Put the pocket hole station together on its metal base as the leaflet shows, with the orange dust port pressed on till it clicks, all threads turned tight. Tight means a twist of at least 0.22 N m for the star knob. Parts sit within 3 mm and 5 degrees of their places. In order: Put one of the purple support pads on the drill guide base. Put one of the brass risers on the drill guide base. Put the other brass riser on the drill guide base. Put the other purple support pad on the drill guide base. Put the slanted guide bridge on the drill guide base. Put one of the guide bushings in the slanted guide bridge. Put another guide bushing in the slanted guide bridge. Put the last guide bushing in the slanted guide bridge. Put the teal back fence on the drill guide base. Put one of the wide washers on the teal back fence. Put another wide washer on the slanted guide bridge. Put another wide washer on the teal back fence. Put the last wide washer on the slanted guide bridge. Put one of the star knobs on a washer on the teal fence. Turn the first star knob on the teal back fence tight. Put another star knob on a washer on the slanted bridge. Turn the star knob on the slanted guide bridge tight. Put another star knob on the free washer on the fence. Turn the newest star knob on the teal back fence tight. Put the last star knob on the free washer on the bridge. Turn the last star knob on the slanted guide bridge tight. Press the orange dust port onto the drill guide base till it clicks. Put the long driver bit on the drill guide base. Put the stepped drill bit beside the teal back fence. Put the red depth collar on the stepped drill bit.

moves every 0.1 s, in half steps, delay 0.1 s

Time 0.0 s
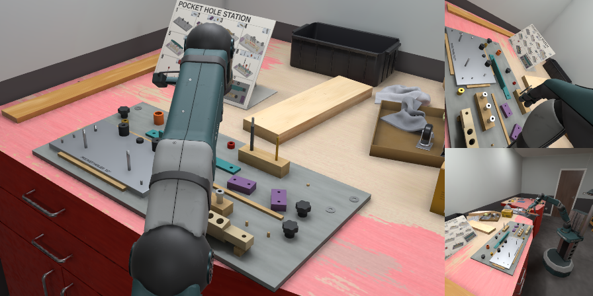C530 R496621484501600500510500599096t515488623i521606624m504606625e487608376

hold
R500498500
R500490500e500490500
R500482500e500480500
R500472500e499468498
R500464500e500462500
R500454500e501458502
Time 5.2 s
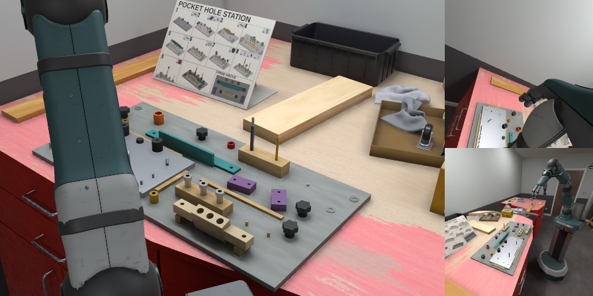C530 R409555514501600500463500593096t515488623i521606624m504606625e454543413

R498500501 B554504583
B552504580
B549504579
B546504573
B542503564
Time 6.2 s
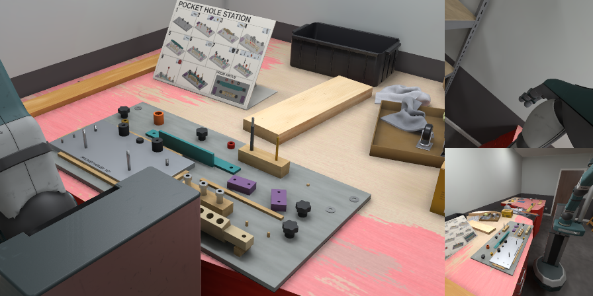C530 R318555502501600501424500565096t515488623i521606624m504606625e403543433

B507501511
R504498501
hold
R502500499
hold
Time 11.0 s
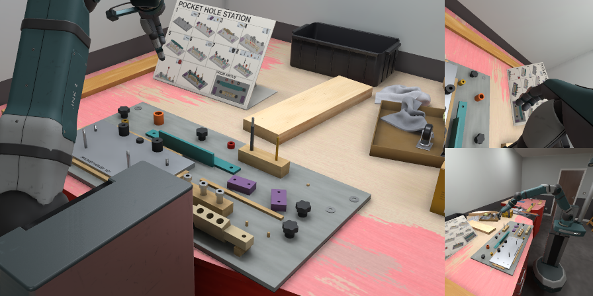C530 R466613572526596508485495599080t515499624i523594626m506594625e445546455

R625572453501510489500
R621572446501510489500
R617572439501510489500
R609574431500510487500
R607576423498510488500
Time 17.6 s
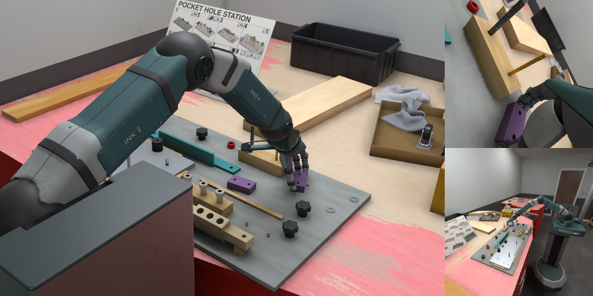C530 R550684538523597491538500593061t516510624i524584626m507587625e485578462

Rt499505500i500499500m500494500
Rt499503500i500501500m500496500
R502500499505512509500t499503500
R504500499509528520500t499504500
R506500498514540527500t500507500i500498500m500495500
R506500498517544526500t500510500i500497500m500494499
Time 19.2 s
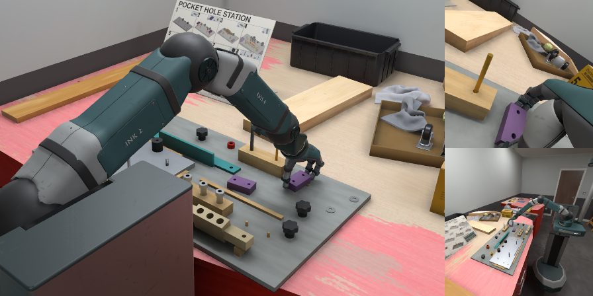C530 R550684538491599514582500558062t515509624i524585626m507587626e487577460

Rt501521498i500491499m499487498
R501504497
Rm499487498
Rt500521497
hold
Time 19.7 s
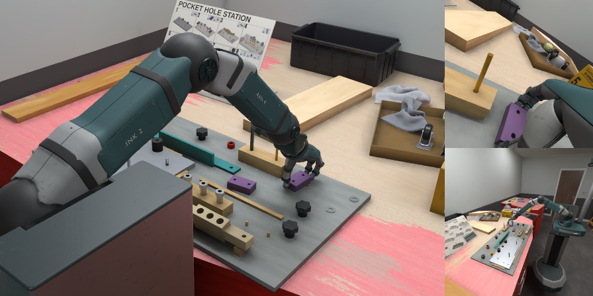C530 R550684538490599514582500558060t516510625i524583625m507586625e487578460

R501500496
R501484496
R496466493
R475450481
R450446464500498500500
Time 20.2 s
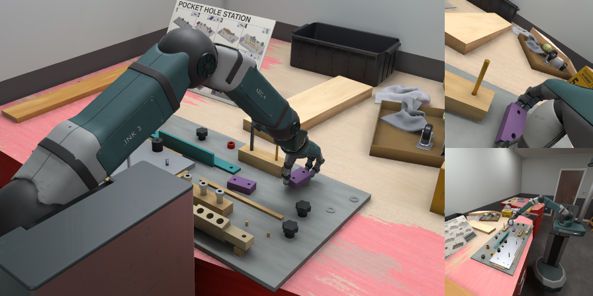C530 R549680537490599514582500558060t516510624i524584625m506586625e487575459

R431454452500498500500
R422466444500498500500
R417476442501496502500
R414480441
R414482441499496503500
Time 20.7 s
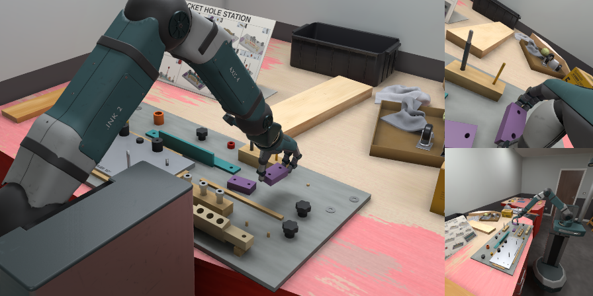C530 R531670524490598515581499559060t516510624i524584625m506586625e477557451

R414482441499496503500
R412482441499494503500
R413482443
R415484444501494502500
R423486448501494502500
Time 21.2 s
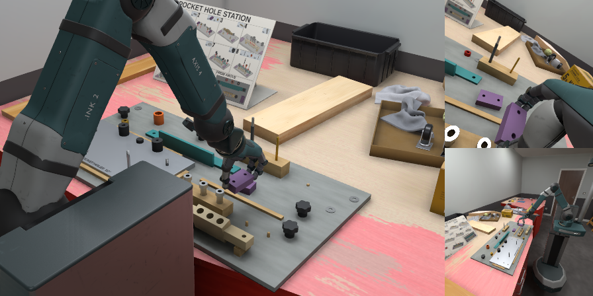C530 R510665509488598515579500562060t516510624i524584625m506586625e465543441

R438488460
R457492473499496503500
R476496487
hold
hold
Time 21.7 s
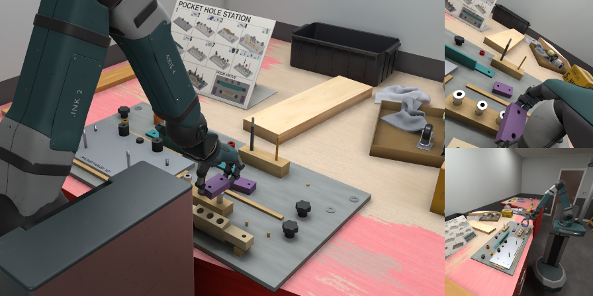C530 R498663501487598515577500564060t516510624i524584625m506586625e458537434

hold
hold
B501500500
B507500500
B520500499
B535500499
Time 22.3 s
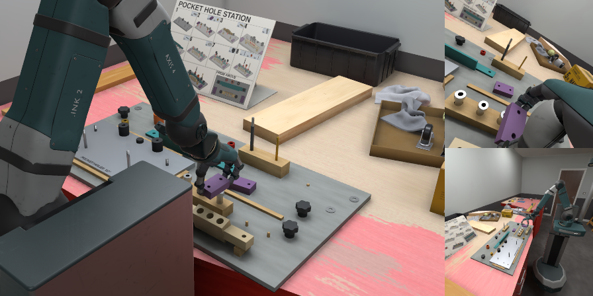C530 R498663501487598514577501564060t516510624i524584625m506586625e457537435

B548500498
B557500498
B562500497
B564500497
B563500497
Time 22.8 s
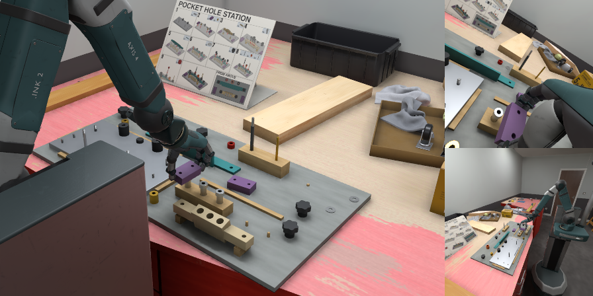C530 R479663516487598514577501564060t516510624i524584625m506586625e439537450

B557500498
B548500498
B537500499
B522500499
hold
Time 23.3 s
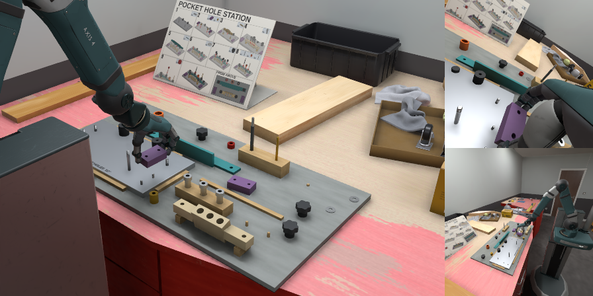C530 R459663533487598514578501563060t516510624i524584625m506586625e418537467

hold
hold
hold
hold
hold
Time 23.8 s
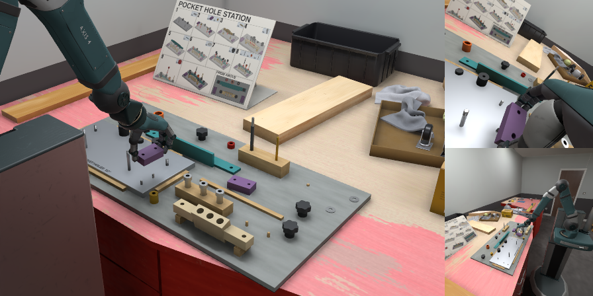C530 R458663534487598514578501563060t516510624i524584625m506586625e417537468

hold
hold
hold
R497512499
R497526499
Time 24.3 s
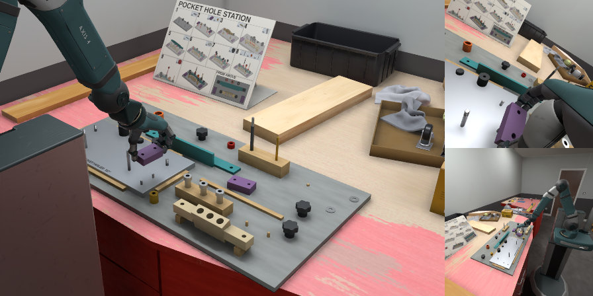C530 R458663534487598514578501563060t516510624i524584625m506586625e416537468

R494542500
R494548500
R493544498
R496532499
R497516499
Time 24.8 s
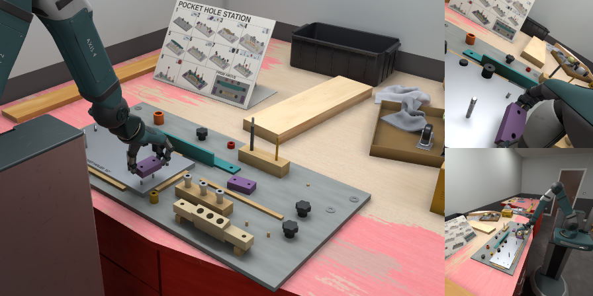C530 R456673534487598514577501563060t516510624i524584625m506586625e421542475

hold
hold
hold
R500504500497498499500
R501510502496494499500
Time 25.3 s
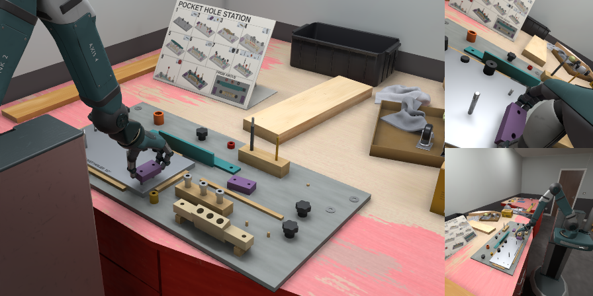C530 R456675534487598515577501563060t516510624i524584625m506586625e422543476

R501512502
R500510500497498499500
R499508498
R500506500500500500500
R500504500
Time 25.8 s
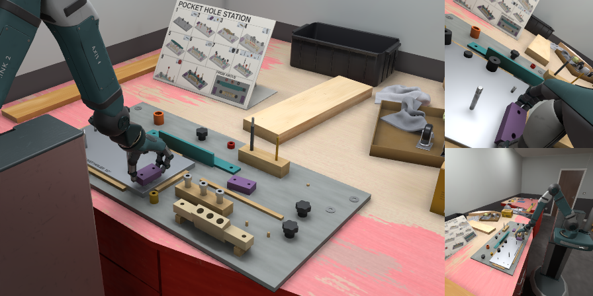C530 R456678534487598512576502566060t516510624i524584625m506586625e423545478

hold
hold
Rt499520498
hold
R500494500
R500488500
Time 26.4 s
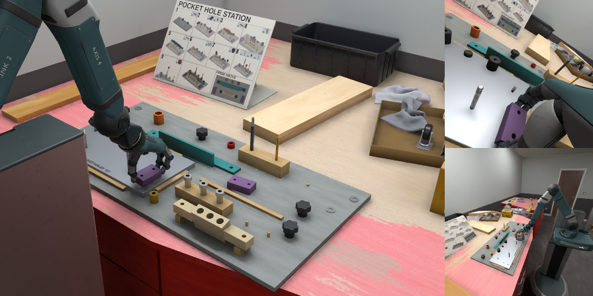C530 R456678534487598512576502565060t515510624i524584625m506586625e423545479

R500484500
R500486500
hold
hold
hold
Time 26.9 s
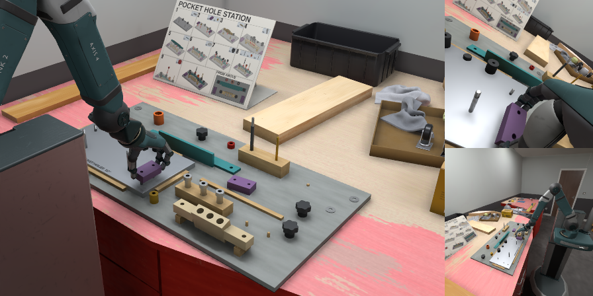C530 R456675534487598512576502565060t515510624i524583625m506586625e422543477

R498506501
R498510501501502502500
R501512502
R503512501
hold
hold
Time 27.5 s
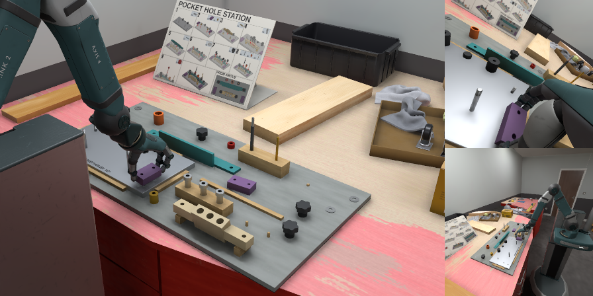C530 R456678534487598512576502565060t515510624i524583625m506586625e423545478

hold
R497494499t501521497i499492500
R500488500
R500484500
R500486500
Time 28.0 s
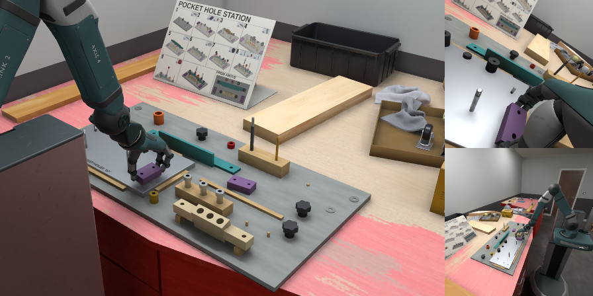C530 R456677534487598512576502565060t515510624i523584625m506586625e423544478

hold
hold
hold
R500506500
R500510500
R501514502501500497500
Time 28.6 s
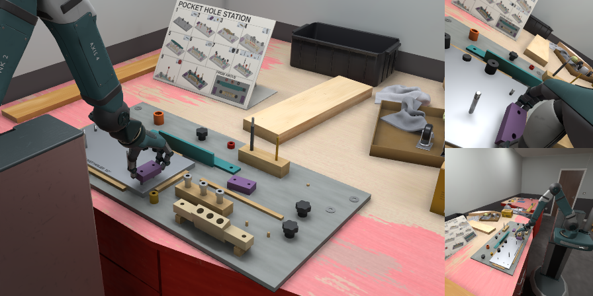C530 R456676534487598512576502565060t515510624i523584625m506586625e422544477

R501512502
hold
R500502500500500500500
hold
hold
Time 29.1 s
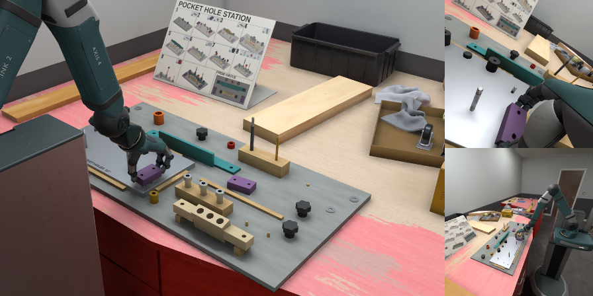C530 R456678534487598513576501565060t515510624i523583625m506586625e423545479

R500506500
R500514500
R500512500
hold
hold
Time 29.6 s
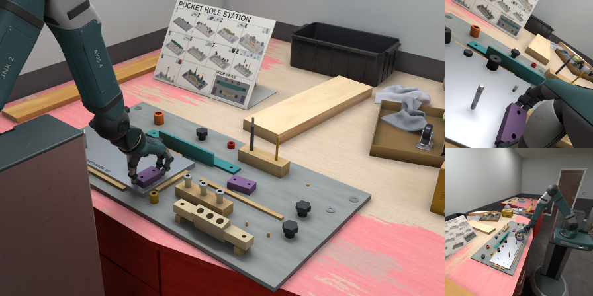C530 R456680534487598513576501565060t515510624i523583625m506586625e424546480

Rt501511499i500496500m500494499
Rt499500500i500499500m500499500
Rt500498500i500502500m500502500
Rt500496500i500504500m500504500
Rt500493500i500508500m500507500
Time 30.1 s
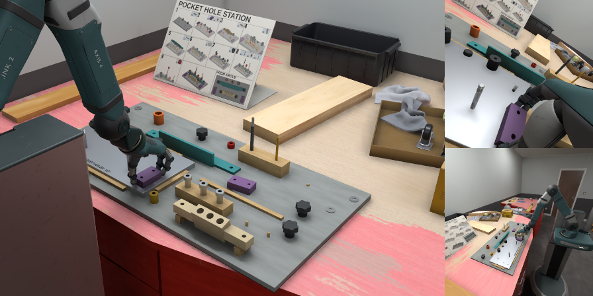C530 R456680534487598513576501565064t515507624i524585626m507587625e424546480

Rm500507500
Rt500496500i500504500m500502500
Rt500499500m500499500
Rt500501500
hold
Rm500499500
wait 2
R500492500
